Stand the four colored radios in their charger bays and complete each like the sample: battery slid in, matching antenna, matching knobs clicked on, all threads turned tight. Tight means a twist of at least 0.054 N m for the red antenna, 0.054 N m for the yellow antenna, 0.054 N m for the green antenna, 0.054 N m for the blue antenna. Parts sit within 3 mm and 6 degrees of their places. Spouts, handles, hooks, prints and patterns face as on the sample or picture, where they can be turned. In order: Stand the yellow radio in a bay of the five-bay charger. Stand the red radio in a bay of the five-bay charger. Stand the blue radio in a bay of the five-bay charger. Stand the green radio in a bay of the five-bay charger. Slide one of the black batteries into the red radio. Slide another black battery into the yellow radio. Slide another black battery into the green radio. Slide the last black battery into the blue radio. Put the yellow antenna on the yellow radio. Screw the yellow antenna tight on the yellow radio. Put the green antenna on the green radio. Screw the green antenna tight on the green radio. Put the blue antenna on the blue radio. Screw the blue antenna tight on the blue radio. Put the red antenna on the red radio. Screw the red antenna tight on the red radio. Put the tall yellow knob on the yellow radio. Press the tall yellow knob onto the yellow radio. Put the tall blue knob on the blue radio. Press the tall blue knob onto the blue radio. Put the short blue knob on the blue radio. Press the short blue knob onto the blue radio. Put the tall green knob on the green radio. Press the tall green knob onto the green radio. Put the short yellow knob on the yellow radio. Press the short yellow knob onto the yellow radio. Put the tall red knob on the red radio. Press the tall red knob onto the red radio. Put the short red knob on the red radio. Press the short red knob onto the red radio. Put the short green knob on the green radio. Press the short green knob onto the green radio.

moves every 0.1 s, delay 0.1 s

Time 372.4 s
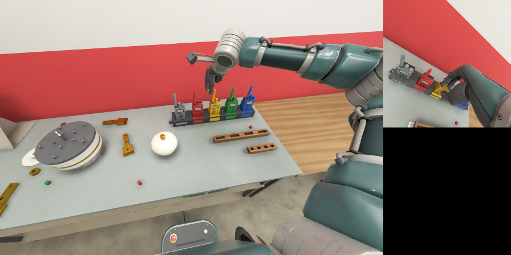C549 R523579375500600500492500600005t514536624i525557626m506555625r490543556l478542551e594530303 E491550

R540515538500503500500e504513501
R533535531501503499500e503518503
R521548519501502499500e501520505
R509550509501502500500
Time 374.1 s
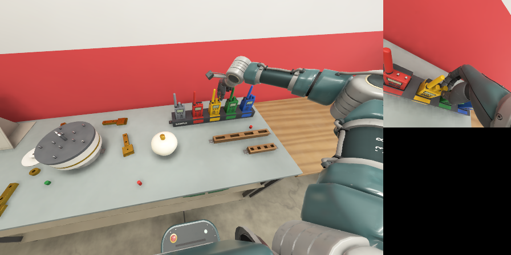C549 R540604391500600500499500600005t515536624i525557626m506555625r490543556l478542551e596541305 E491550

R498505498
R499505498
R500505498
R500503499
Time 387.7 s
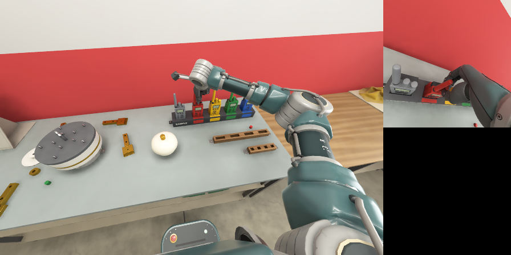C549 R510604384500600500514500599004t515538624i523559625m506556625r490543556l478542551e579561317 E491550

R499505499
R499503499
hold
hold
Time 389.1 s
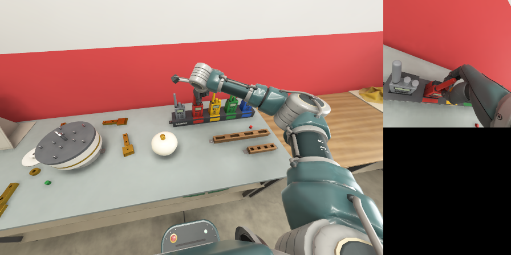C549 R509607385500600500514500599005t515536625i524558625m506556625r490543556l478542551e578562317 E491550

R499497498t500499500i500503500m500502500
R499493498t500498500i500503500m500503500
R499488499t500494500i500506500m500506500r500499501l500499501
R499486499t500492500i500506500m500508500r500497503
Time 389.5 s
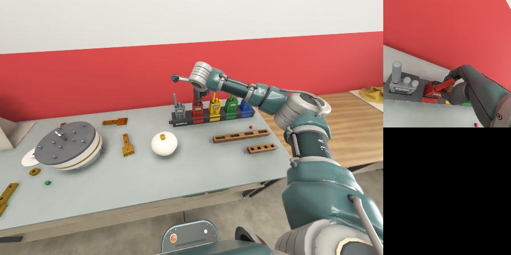C549 R509606384500600500514500599010t515535625i524561625m506559625r490543556l478542551e578562317 E491550

R499486500i500503500r500498506l501498505
R500489502499500500500l501499504
R502494508496500499500r500500503l501498504
R503498513494500499500r500500502l501499503
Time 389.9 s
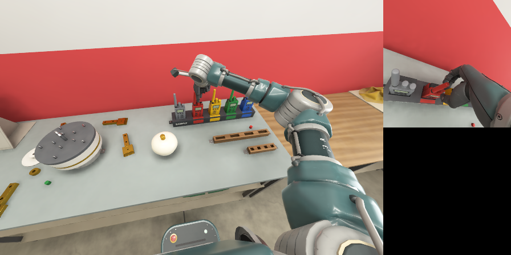C549 R510600385500600499514501599024t514527625i524566625m506566625r490540561l479540555e578560317 E491550

R502500513495500499500r500500502
R501502510496500499500r500500502l500500502
R501505505r500500502
R500508501r500500502l500500501
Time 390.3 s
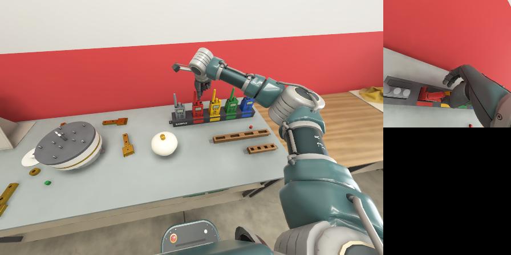C549 R511601391502600491514509599024t514527625i524566625m506567625r490540564l479539558e573559319 E491550

R500510498l500500501e500503500
R500511498t501500500e500502500
R500515498
R501518499
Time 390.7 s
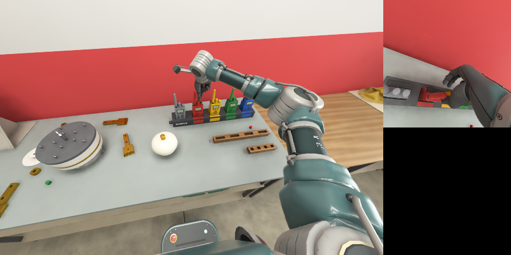C549 R511603391501600491514508599024t514527624i524566625m506567625r490540566l479539559e573559320 E491550

R501520499
R502523498
R502526498t502501501
R502528498t503501501
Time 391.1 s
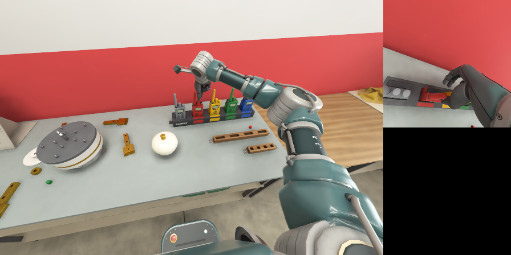C549 R511603392500600491514509599024t514527624i524566625m506567625r490540566l479539559e573560321 E491550

hold
hold
hold
R501515499t503498502i500502500m500501500
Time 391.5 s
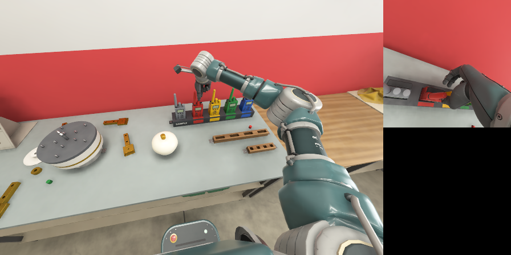C549 R511603393500600491514509599024t514528624i524566625m506567625r490540566l479539559e573560322 E491550

R500501499
R501482499502495498500t503497502
R503462496503489499500
R516447491503482500500t499500499e525477491
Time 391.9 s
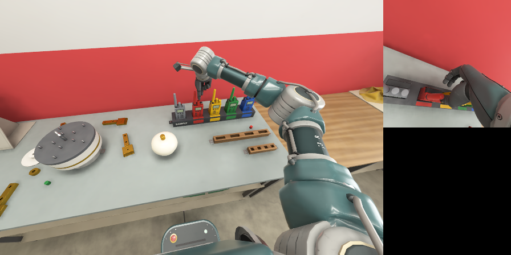C549 R512598391502599490509510599027t517525626i524568625m506567625r490540566l479539559e573559319 E491550

R531448486502478500500
R548463484502476501500t498500499
R558481483501475501500t499500500
R563497482501475501500t499500500
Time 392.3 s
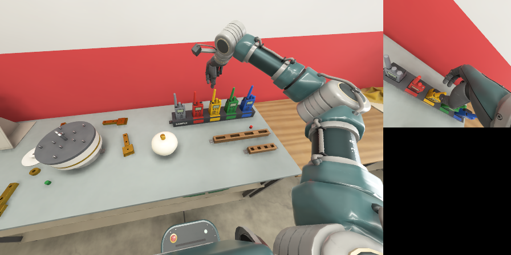C549 R527580386504600495477506597027t516526624i524568625m506568625r490540566l479539559e588551312 E491550

R562506481501476501500
R561513480501476501500
R560519481501475501500
R558526482501475501500e525507467
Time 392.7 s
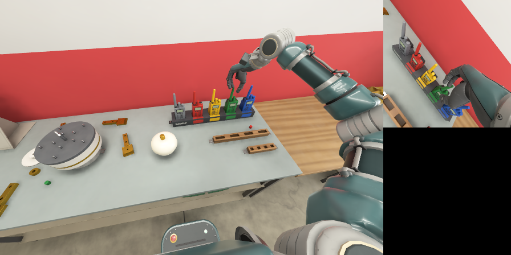C549 R553584379504600497445504583027t515526625i524568625m506568625r490540566l479539559e606555296 E491550

R555533484500475501500e518506473
R549541485500475501500e512508479
R543548487500475501500
R534555490501475501500
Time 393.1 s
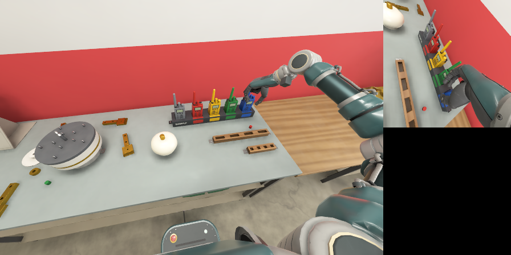C549 R576599373502600499419502558027t515526625i524568625m506568625r490540566l479539559e615559284 E491550

R524559492501475501500
R515558494500477501500
R508553496500480500500
R503541498500486500500
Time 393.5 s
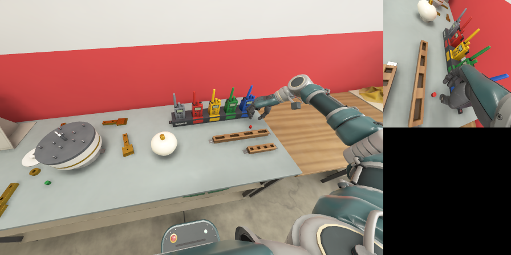C549 R586624371500600500404500528027t515526625i524568625m506568625r490540566l479539559e613566285 E491550

R500527498500492500500
R499512498
hold
hold
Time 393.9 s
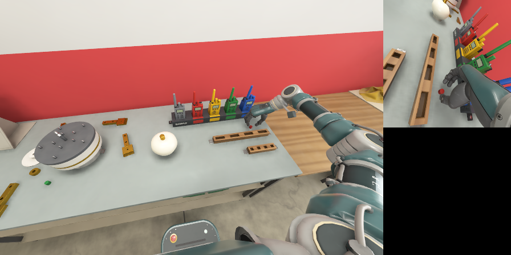C549 R586634370500600500402500518027t515526625i524568625m506568625r490540566l479539559e609572289 E491550

hold
hold
R500507501
R500514502
R499516501e494503505
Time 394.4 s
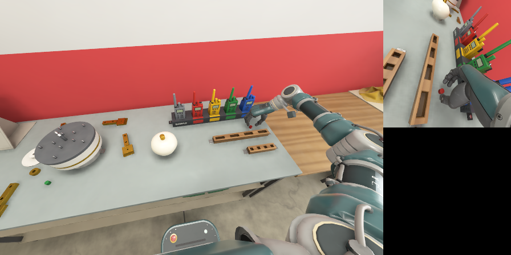C549 R586635371500600500402500518027t515526625i524568625m506568625r490540566l479539559e608572290 E491550

R499512499e496502504
R500505499
hold
hold
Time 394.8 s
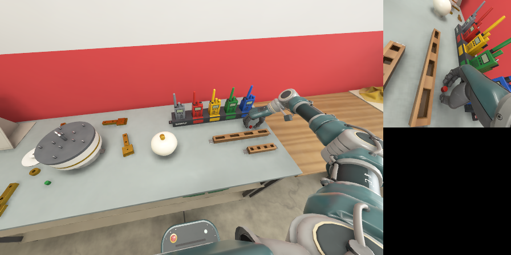C549 R586640371500600500402500518027t515526624i524568625m506568625r490540566l479539559e607573291 E491550

R499501498
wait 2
R499500499501499500500t500505500i500496500m500495500
R499499499
Rt500505500i500495500m500495500
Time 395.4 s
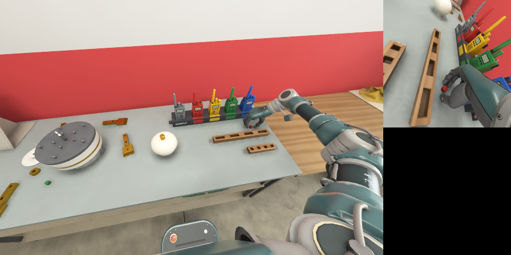C549 R587640372500600501401500517023t515528625i524566625m506565625r490540566l479539559e607573292 E491550

R499499498500500500500t500505500i500495500m500495500
Rt500505500i500495500m500495500
Rt500505500i500495500m500495500
Rt500505500i500495500m500495500
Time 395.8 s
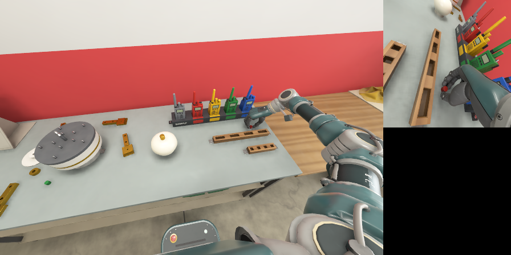C549 R586640371500600500401500517011t515533625i524560625m506559625r490540566l479539559e607573291 E491550

Rt500501500i500499500m500495500
Rt500505498i499498499m500499499
Rt501511496i499496498m500497498r500500498l500501499
Rt502517495i499493498m500495497r500500497l501500497
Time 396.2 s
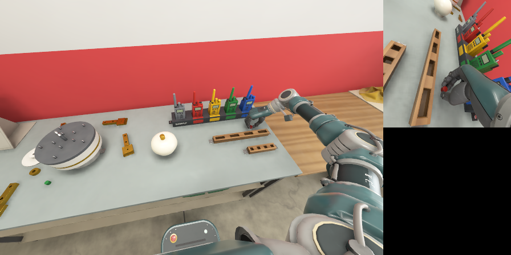C549 R587640371500600500401500517009t515534625i524559625m506556625r490540566l479539559e607573291 E491550

Rt501512496i499494498m500495497l501501497
Rr500500497
R499499499t501510497i498493498r500500497l501500498
R499497499500501500500l500500498
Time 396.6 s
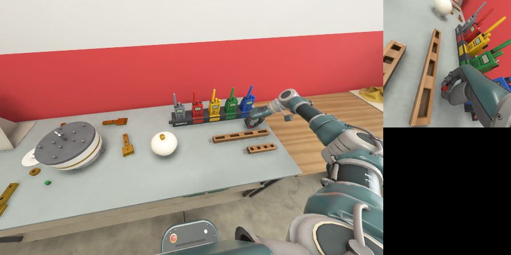C549 R586640371500600500401500517007t515535624i524559625m506556625r490540562l479540556e607573291 E491550

R498486499500502500500m499496499r500500497l500500498
R498472499500505500500
R495456499500511500500r500501497l500501498
R491445500500517500500
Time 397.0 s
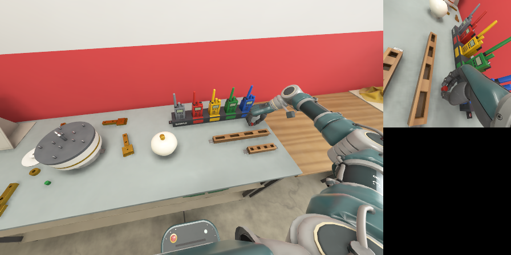C549 R586632371500600500403500523007t515535624i523559626m506556625r491540559l479540554e609571289 E491550

R483438502500521500500
R474437504500523500500r499501499l500501499
R464441507500523500500t501512496i499493497m500496498l500501499e504482497
R457447509500523501500t501513496i499492497r499501499l500501499
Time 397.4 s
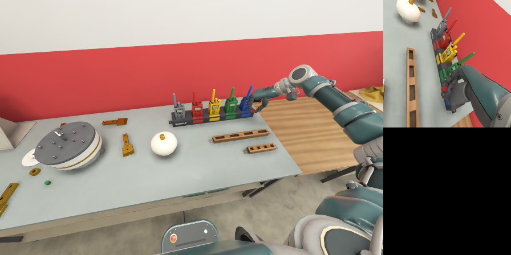C549 R578606373501600500414500551007t515535624i523559626m506556625r490541557l479541552e614563283 E491550

R450454510500524501500t502515495i499491497m500495497r500501499
R444460511500524500500
R440465512500523500500t502515495m500495498r500501499
R438471513500523501500i497490496
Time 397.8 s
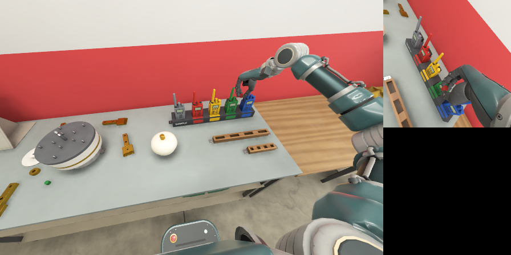C549 R557588378501600500436500577005t514536624i525558626m506555624r490542556l478542551e612557288 E491550

R436479513500524501500e470489536
R435488513500524500500t503512496i498491497m500496498
R437506513501524500500t503511497m500497499
R444525512501523500500t502510497i498492497
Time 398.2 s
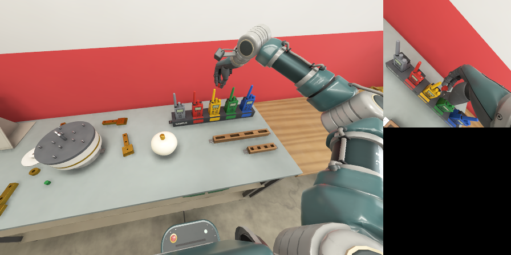C549 R530580384500600500465500594005t515536624i524559626m506555625r490543556l478542551e599553303 E491550

R462542508500522501500t502511497
R479548503500520500500
R492542500501514500500
R497528499501507500500
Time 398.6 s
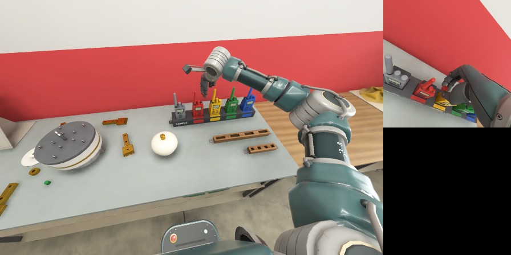C549 R516598386501600500495500600006t515536624i524559625m506555625r490543556l478542551e586558313 E491550

R499514498
Re500499500
R499500499
hold
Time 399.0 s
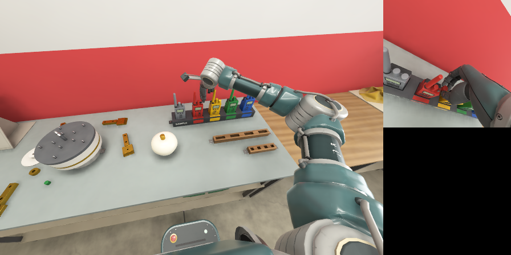C549 R516604387500600500498500600006t515536624i524559625m506555625r490543556l478542551e585561313 E491550

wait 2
R498500498
R496501496
R495503496
R496504497500501500500
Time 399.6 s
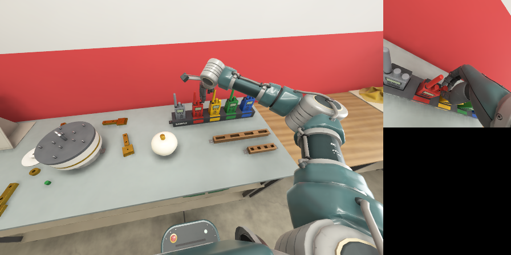C549 R515604386500600500498500600006t515536624i524559625m506555625r490543556l478542551e585561313 E491550

R498504498
R499505499
R500505499
R500505499
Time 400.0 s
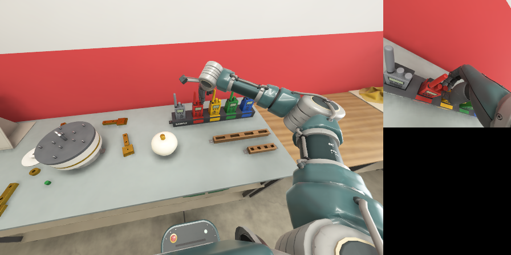C549 R514606386500600500499500600006t515536624i524559625m506555625r490543556l478542551e584562314 E491550

R499504498
Rt502513496i499490497m500497498
R499503498499500500500t502514495m500496498
Rt502515495i498489496
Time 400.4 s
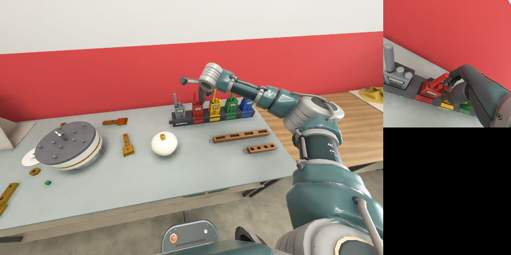C549 R514607386500600501499499600005t514536624i524559625m506555625r490543556l478542551e584563314 E491550

hold
hold
R500499498
R500495498
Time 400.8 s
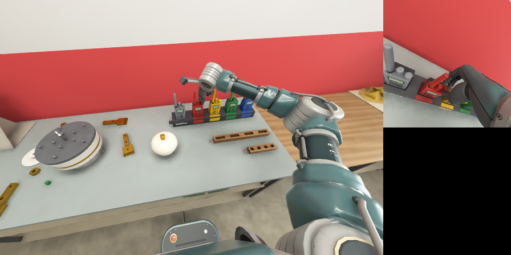C549 R514607386500600500499500600004t513537624i524558625m506555624r490543556l478542551e584563314 E491550

R499492499t504514495
R499491499t504509497i498491497m500498499
R499494498
hold
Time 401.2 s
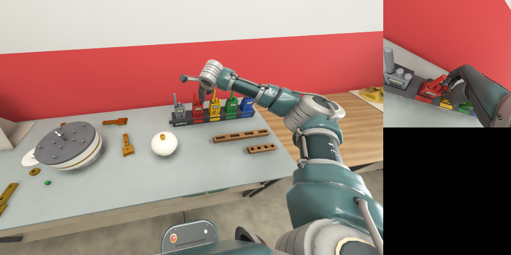C549 R514605386500600500499500600005t514536624i524558625m506554624r490543556l478542551e584562314 E491550

hold
hold
hold
R499503499
R500507499
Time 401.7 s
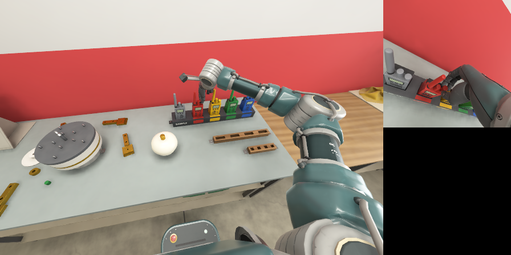C549 R515604386500600500499500600005t515536624i524559626m506554624r490543556l478542551e584562314 E491550

R500509499500499500500t503512496i498490496
R500507499
R499504499i497490496
Rt503514496i497490496m500498499
